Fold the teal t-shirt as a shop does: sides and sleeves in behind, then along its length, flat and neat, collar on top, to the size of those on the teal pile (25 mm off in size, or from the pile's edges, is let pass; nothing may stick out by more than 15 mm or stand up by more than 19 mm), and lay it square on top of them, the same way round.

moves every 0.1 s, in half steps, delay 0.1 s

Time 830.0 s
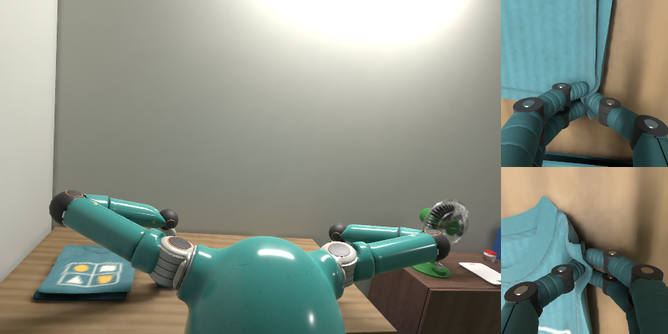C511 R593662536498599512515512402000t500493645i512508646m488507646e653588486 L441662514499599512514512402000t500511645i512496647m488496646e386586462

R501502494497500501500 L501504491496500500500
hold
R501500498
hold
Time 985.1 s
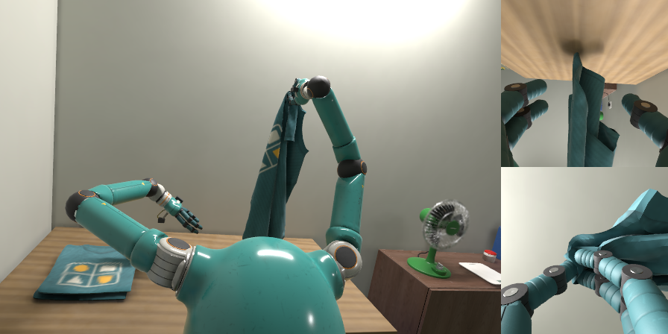C511 R537485567480509598501600491000t500486644i512499645m488499644e590543518 L460623555580557516480500598075t500547645i512455647m488455647e389590475

hold
hold
hold
hold
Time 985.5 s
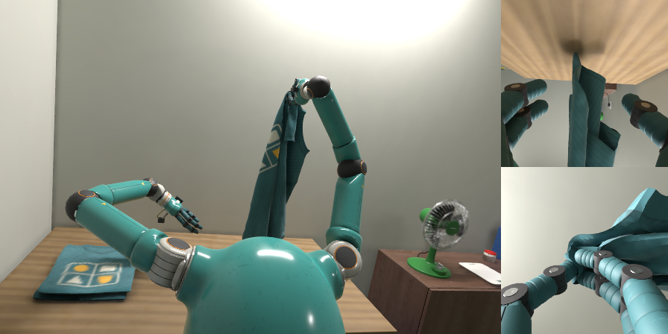C511 R537485568480509598501600491000t500486644i512499645m488499644e590543518 L460623555580557516480500598075t500547645i512455647m488455647e389590475

hold
hold
hold
hold
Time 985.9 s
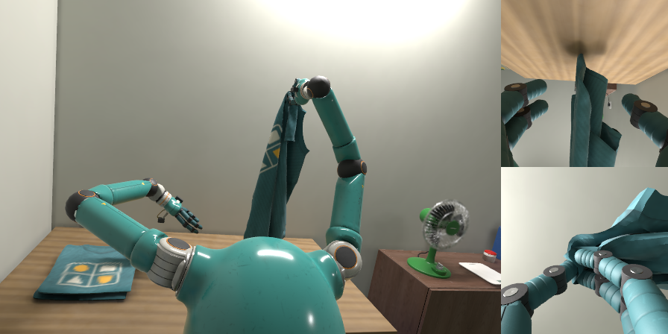C511 R537485568480509598501600491000t500486644i512499645m488499644e590543518 L460623555580557516480500598075t500547645i512455647m488455647e389590475

hold
R500500500
hold
hold
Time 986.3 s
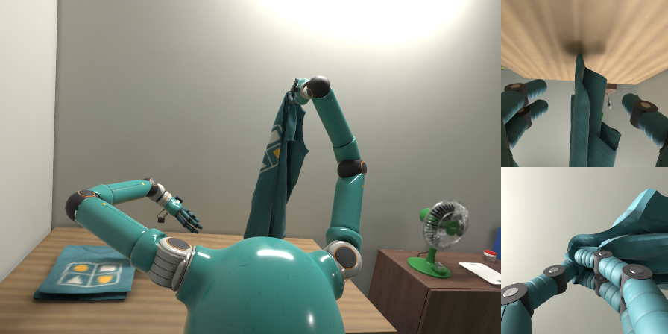C511 R537485568480509598501600491000t500486644i512499645m488499644e590543518 L460623555580557516480500598075t500547645i512455647m488455647e389590475

hold
hold
hold
hold
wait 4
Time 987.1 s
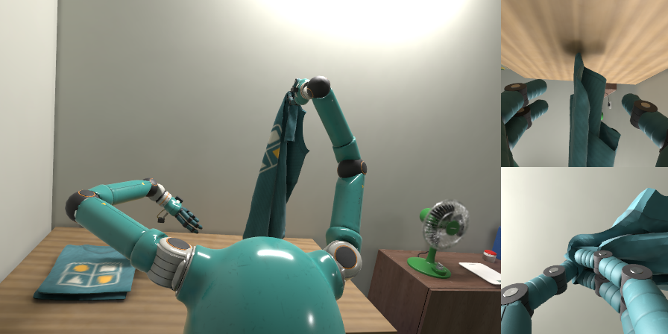C511 R537485568480509598501600491000t500486644i512499645m488499644e590543518 L460623555580557516480500598075t500547645i512455647m488455647e389590475

hold
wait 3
R503500502500504500500
R508498502500508500500
R511498504503510499500
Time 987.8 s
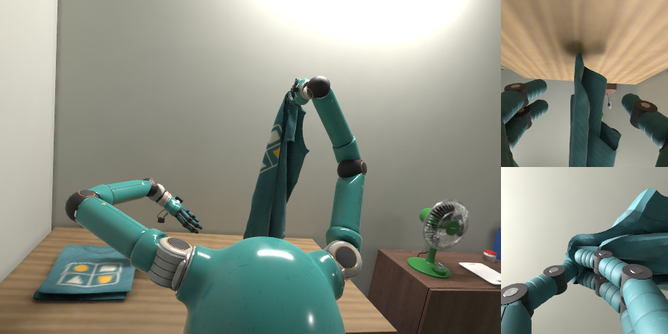C511 R538485568482509598501600491000t500486644i512499645m488499644e590542518 L460623555580557516480500598075t500547645i512455647m488455647e389590475

R511498504503510499500
R512500507500512500500
R513498505500514500500
R513498505503516499500
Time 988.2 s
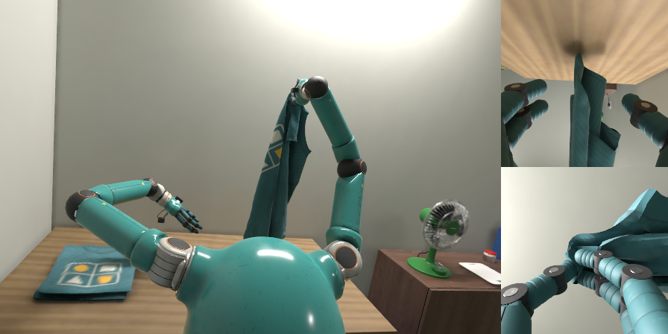C511 R541485569490508599501600492000t500486644i512499645m488499644e589542517 L460623555580557516480500598075t500547645i512455647m488455647e389590475

R514498508503516499500 L501500498
R516500509500516500500 L508500495501498498500
R518500508500518500500 L514500492501494498500
R518498508503518499500 L518500490500494500500
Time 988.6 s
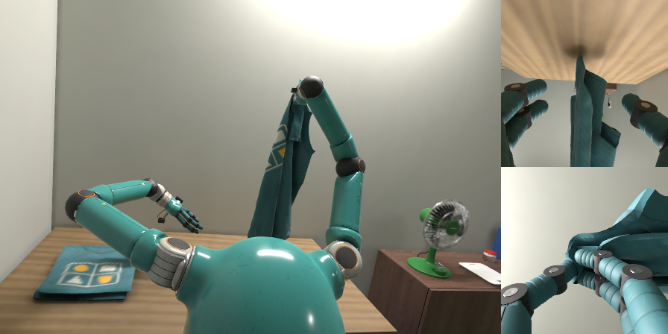C511 R544485571501508600500600492000t500486644i512499645m488499644e588541517 L461623555580557517479500598075t500547645i512455647m488455647e389590474

R518498508503518499500 L520500489500494500500
R518498508502518501500 L522500490500492500500
R518498508502520501500 L525500489499492502500
R518498508501520498500 L528500488500492500500
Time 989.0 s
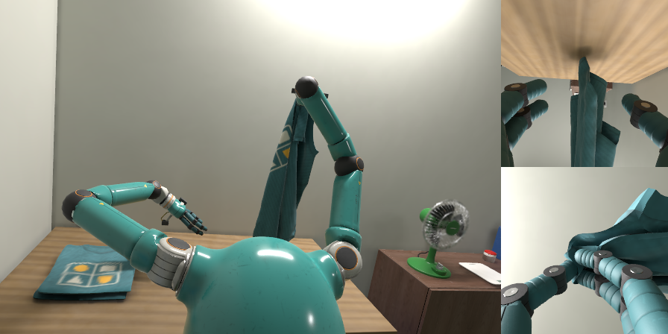C511 R548485572515506599499600494000t500486644i512499645m488499644e586540516 L465623552579557522474500597075t500547645i512455647m488455647e388589472

R519500511501520498500 L528500488500490500500
R519498511503520499500 L530500488500490500500
R517498510503520499500 L532500489500490500500
R518498508501518498500 L532502489500490500500
